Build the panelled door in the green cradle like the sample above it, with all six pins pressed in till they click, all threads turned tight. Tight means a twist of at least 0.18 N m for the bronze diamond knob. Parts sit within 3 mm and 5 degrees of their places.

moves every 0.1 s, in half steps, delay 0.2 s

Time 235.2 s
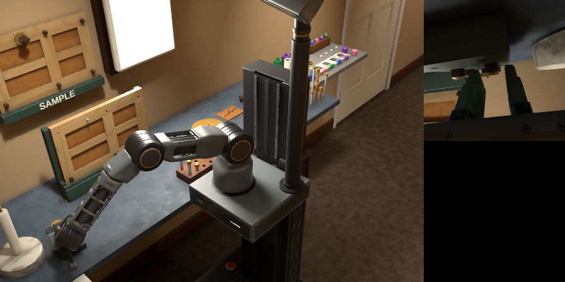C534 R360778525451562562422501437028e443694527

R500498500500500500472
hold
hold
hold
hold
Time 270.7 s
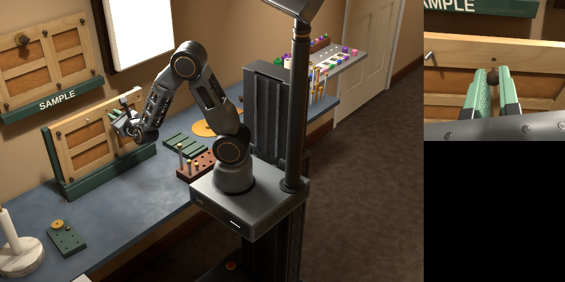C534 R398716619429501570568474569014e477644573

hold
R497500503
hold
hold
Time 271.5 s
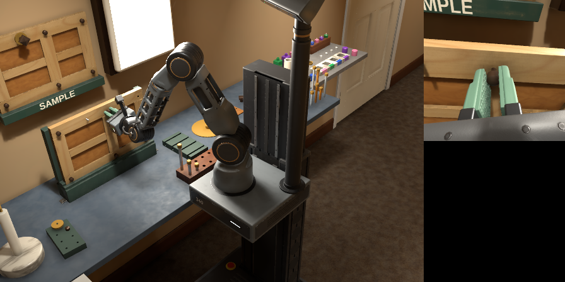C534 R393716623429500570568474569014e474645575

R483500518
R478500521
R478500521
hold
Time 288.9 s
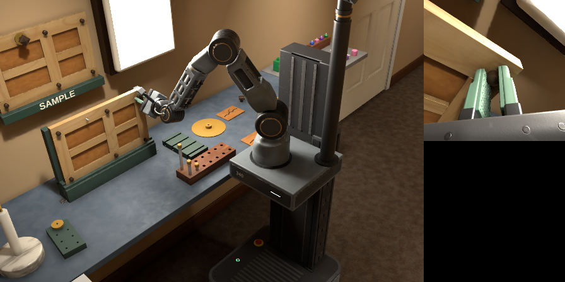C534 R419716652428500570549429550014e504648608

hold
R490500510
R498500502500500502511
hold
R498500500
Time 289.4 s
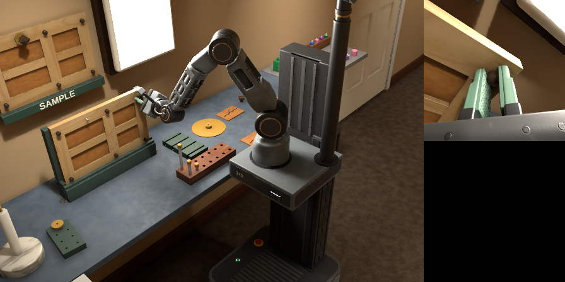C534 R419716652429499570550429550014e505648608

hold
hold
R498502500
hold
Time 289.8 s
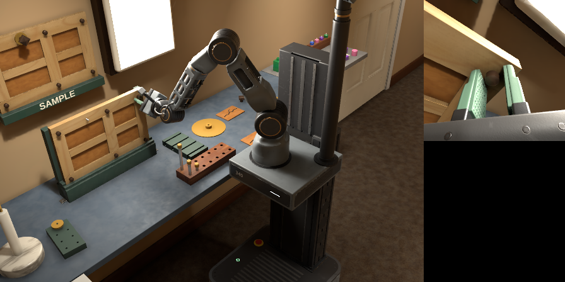C534 R419716652429499570550429550025e504648608

hold
R510500488500498498500
R521504475
R525518456494500491500
R518532443488502484529
R503534448486502483500
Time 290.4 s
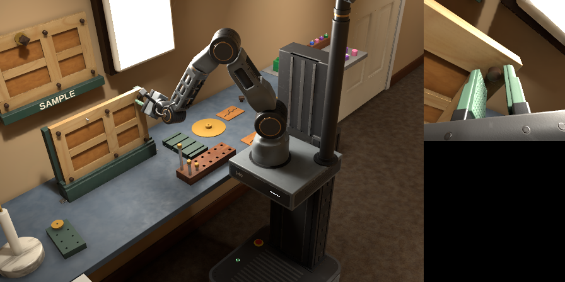C534 R421716649428500569549429551025e506647607

R492524465489502486500
R492514483
hold
hold
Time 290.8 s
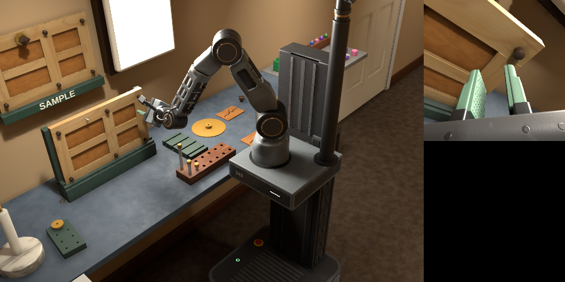C534 R422722639430514570542429556031e507646602

hold
hold
hold
B503500500
B513500500
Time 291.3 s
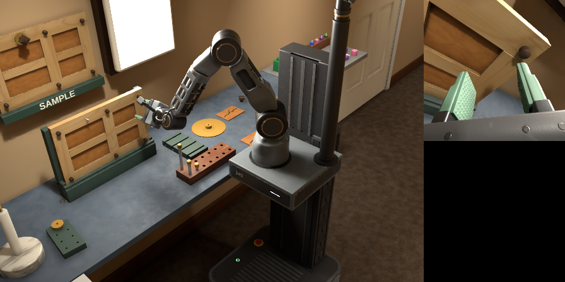C534 R422723638430515570541429556054e507647602

B528500500
B542500500
B553500500
B559500500
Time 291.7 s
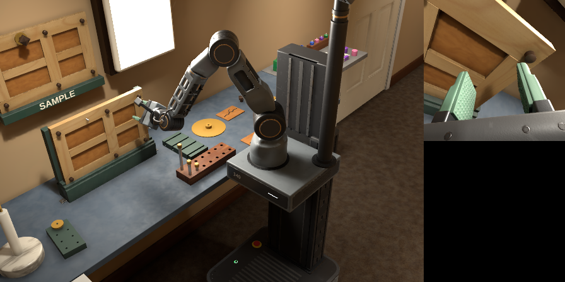C534 R418723635430515570541429557054e503647598

B561500500
B559500500
B553500501
B544500501
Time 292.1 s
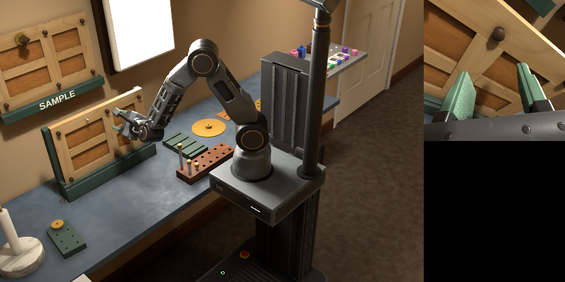C534 R401723617430515570541429556054e486647581

B532500500
B518500500
hold
hold
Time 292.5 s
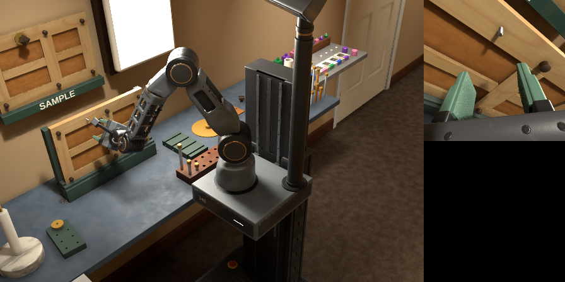C534 R386723603430515570541428556054e471647566

hold
hold
hold
hold
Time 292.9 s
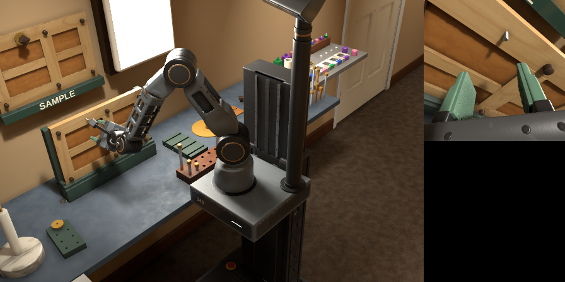C534 R386723602430515570541429557054e471647566

hold
hold
R491512488497500495500
R482528473492502490500
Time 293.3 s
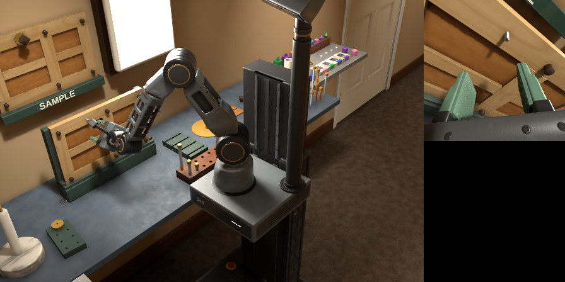C534 R386723603430515570541429557054e471647566

R468542456484502481500
R459546445478504474500
R458542440475504471500
R460536437473502469500
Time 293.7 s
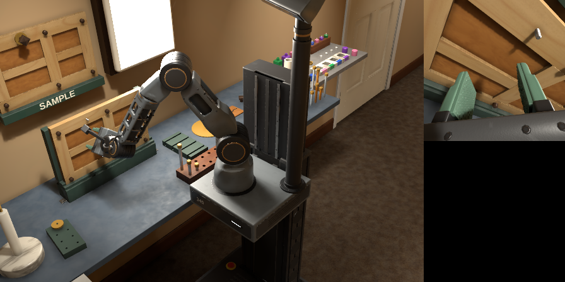C534 R380731594434531569533430563054e467649563

R464530438473500469500
R466528440473500471500
R469526441473500471500
R469524441471498471500
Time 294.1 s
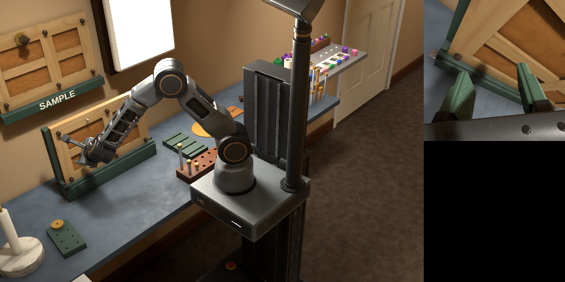C534 R372738581445557561520438576054e462652559

R471522441471498471500
R471524441471498471500
R473526440471496471500
R475528440471496471500
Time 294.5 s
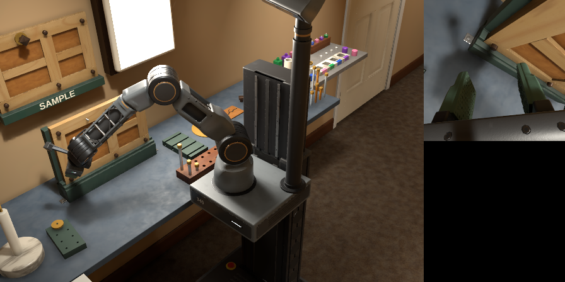C534 R366742570457576549509450586054e458656557

R475530440471494471500
R472532438471494471500
R472536438472492473500
R474544438472492473500
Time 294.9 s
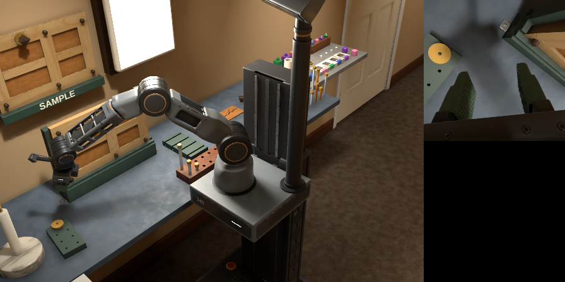C534 R361748557474592530497468595054e450664555

R475554442472492473500
R477562450474492473500
R484560465479494480500
R492548481485496487500
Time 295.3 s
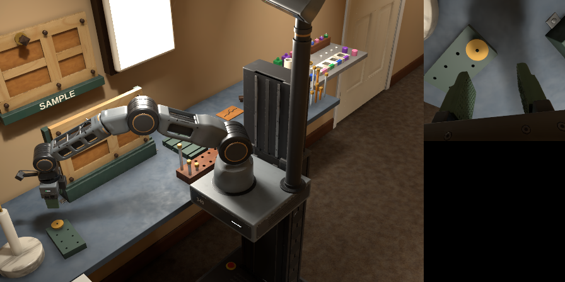C534 R354760543495600507487492599054e437685553

R498522492
R500508498498498498500
hold
hold
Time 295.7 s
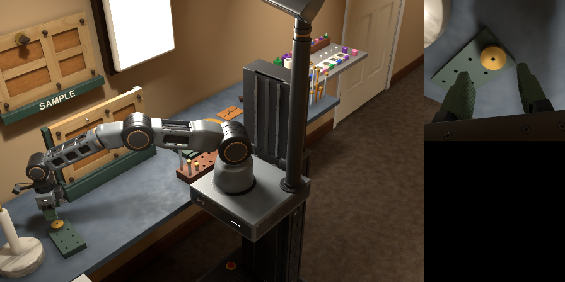C534 R353766541501600500484500599054e434694554

R500524500
R502550498
R502554498502502500500
R500538500
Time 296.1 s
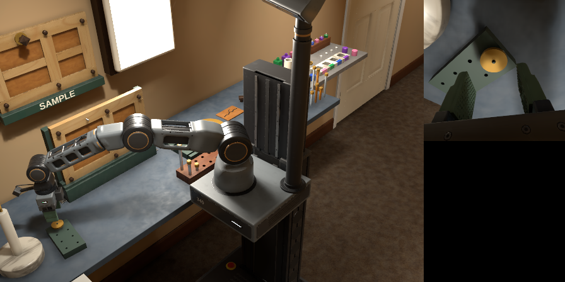C534 R354770541501600500484500599054e434695554

R500530500
R500530500
R500518500
hold
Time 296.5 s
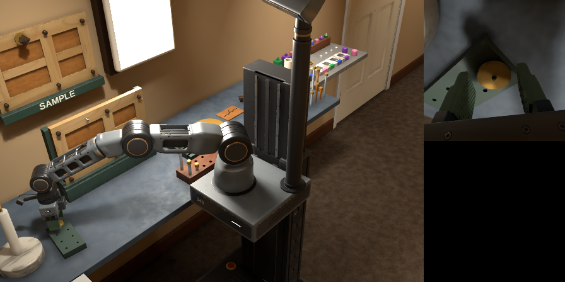C534 R354779540501600501485499599054e432701553

R500500500
R500500500500500500460
R500500500500500500460
R500500500500500500460
R500500500
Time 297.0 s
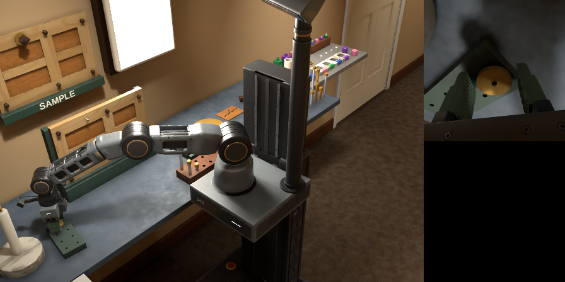C534 R354780540501600501485499599054e432702553

hold
R500498500500500500460
R500498500500500500490
R500500500500500500490
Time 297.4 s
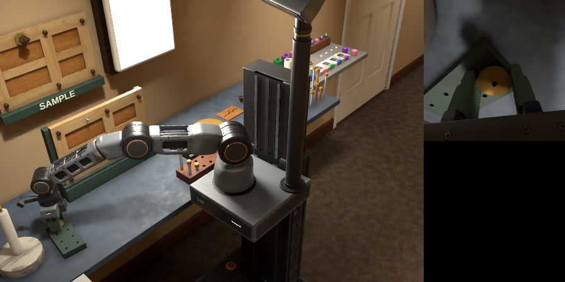C534 R354780540501600501485499599040e432702553

R500500500500500500490
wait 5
R500484500
R500468502500498502500
R507454515507496505500
R515448530516494509500
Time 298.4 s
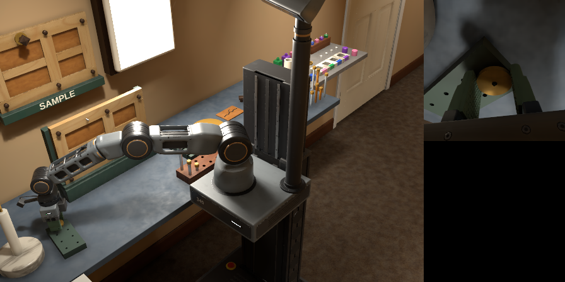C534 R354779540501600501485499599039e432701553

R520446543523492513500
R523448550528488516500
R524452552532488516500
R523456550532488516500
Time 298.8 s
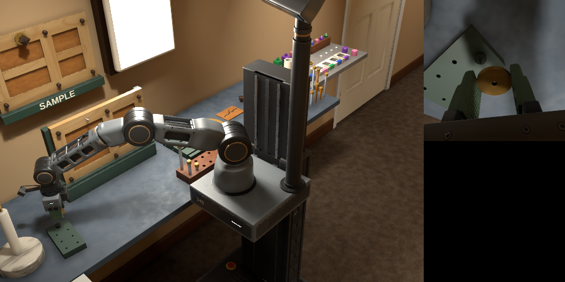C534 R356769546494599511481488598039e437687554

R520460547532488516500
R520462545532488517500
R520462545532490517500
R520460545532490517500
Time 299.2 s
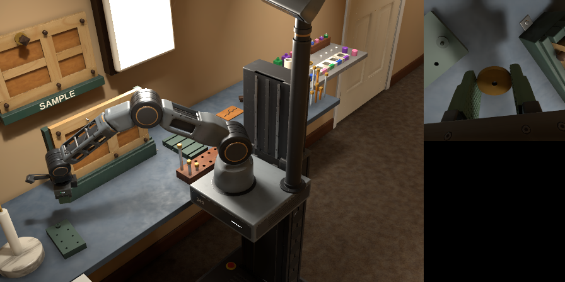C534 R361759557480593532475464590039e444672554

R518460543532490517500
R519460541532488517500
R519462539532490516500
R519460539532490516500
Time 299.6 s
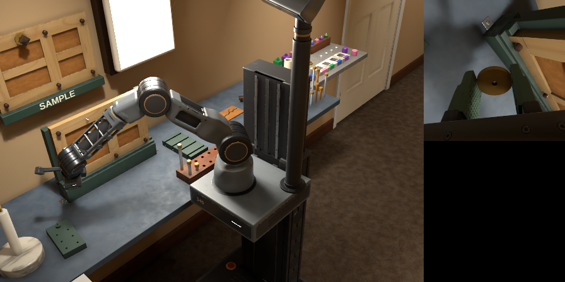C534 R366750567464577552475438574039e453661555

R519458539532490517500
R521456538532488517500
R521456538532490517500
R521454540532490517500
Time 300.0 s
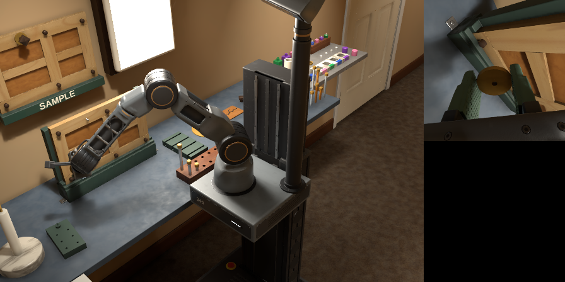C534 R369742575452561563477422558039e457657555

R523452540532490517500
R523448540532490517500
R523446540532490517500
R526444543532492516500
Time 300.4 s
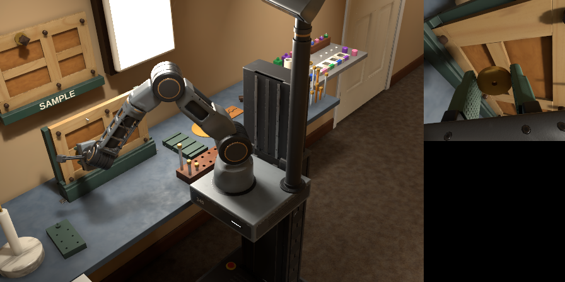C534 R374733583440538571484408536039e462653558

R527438547532492516500
R525438548532492516500
R514454544525494511500
R501474534516496507500
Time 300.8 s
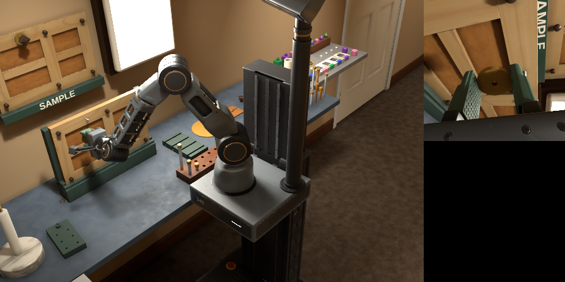C534 R380719594431510572495401510039e469648563

R496486521507498505500
R499496506
hold
hold
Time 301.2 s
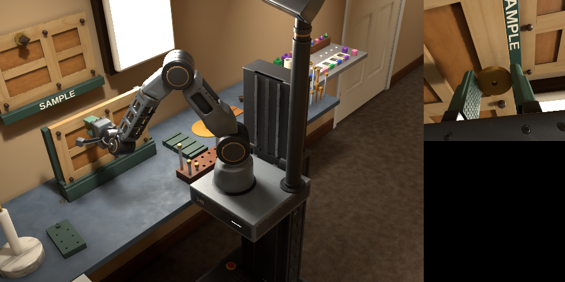C534 R381713600429500570500400500039e470647565

hold
hold
hold
R500500498
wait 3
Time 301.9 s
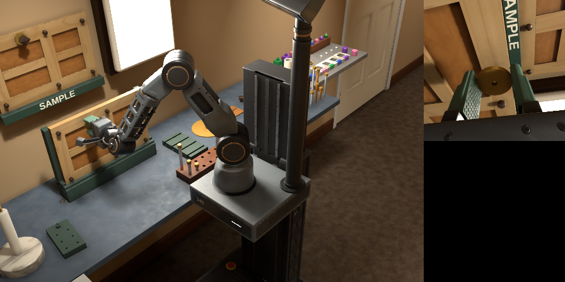C534 R381713599429500570500400500039e470647565

R494500522502500500500
R489500541
R484500540
R487500523
R492500508
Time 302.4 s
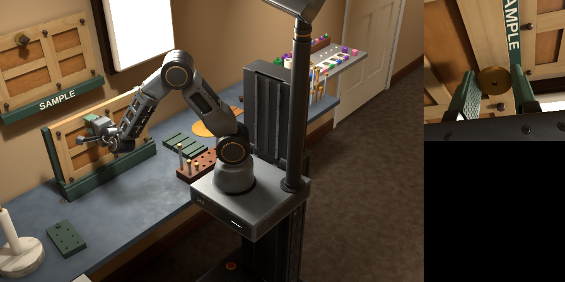C534 R380714604429500570500400499039e469648567

R497500503
hold
hold
R492500508
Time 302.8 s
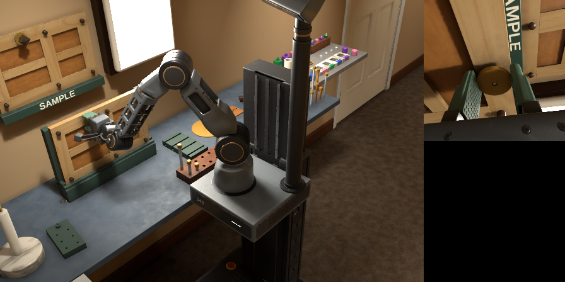C534 R378714607429500570500400500039e468649568

R485500514
R488500511
hold
R498500502
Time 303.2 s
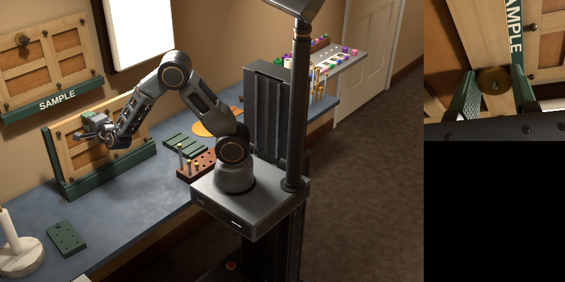C534 R376714608429500570500400500039e467649569

hold
R498500502500500502514
hold
hold
hold
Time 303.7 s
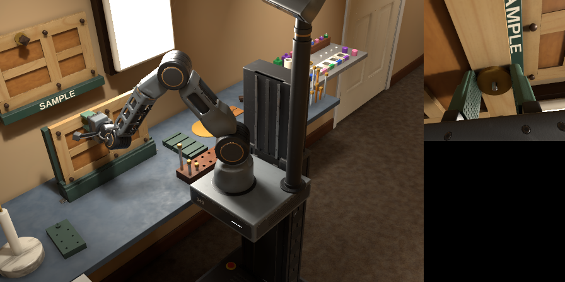C534 R376714609429499570500400500039e466649569

hold
hold
hold
hold
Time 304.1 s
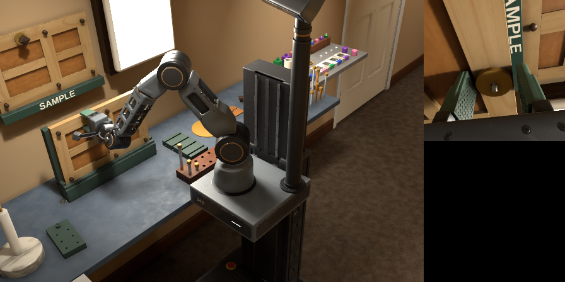C534 R375714609429499570501400499053e466650569

hold
hold
hold
R512500487
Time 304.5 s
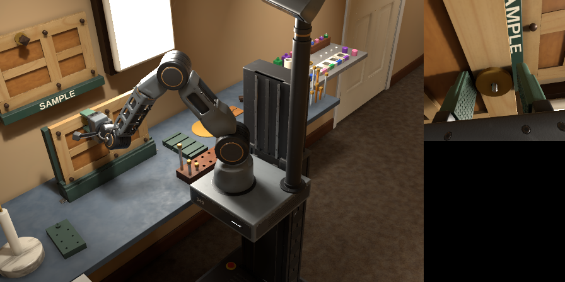C534 R376714609429499570501400499053e466650569

R525500476500500498500
R543502464497504497500
R557504461492508493500
R565510490488514490500
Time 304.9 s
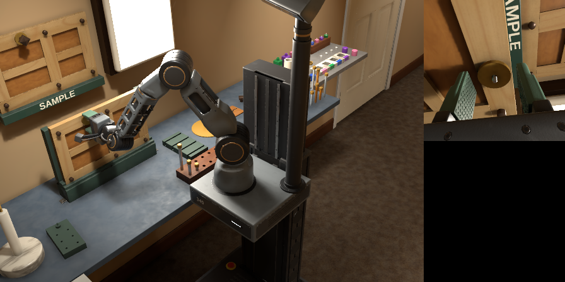C534 R379714606429500571500400500053e468648568

R565516527485516489490
R547516545486514491500
R523512540490510494500
R507506523495506495500
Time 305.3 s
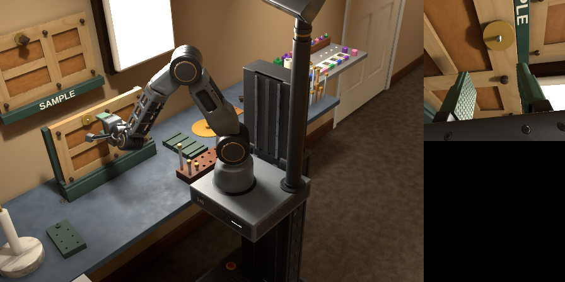C534 R393716607437512577493401510048e477644566

R502502508
hold
hold
hold
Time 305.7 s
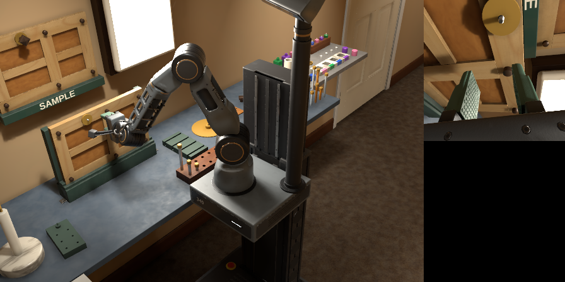C534 R394717610440515578491401513043e478643567

hold
hold
B497500500
B489500500
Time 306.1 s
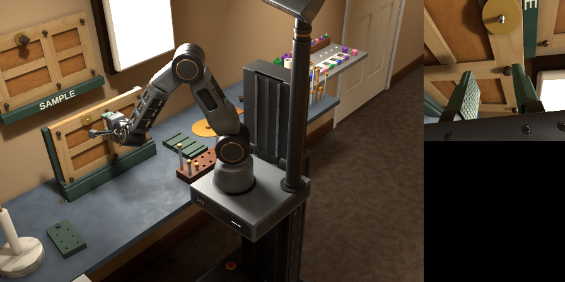C534 R394717610440515578491401512043e478643567

B478500500
B466500500
B455500500
B446500500
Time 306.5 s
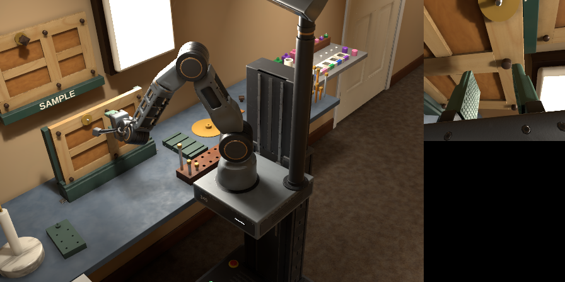C534 R400717615440515578491401512043e484643573

B439500500
B436500500
B434500500
B434500500
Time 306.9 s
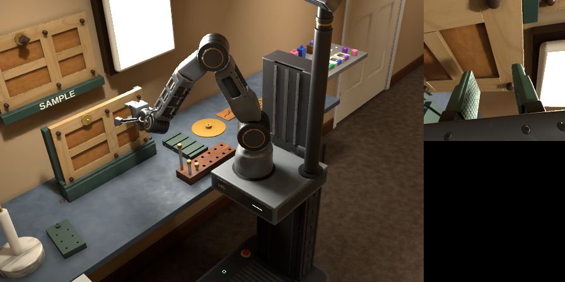C534 R418717633440515578491401512043e501643591

B437500500
B443500500
B449500500
B458500500
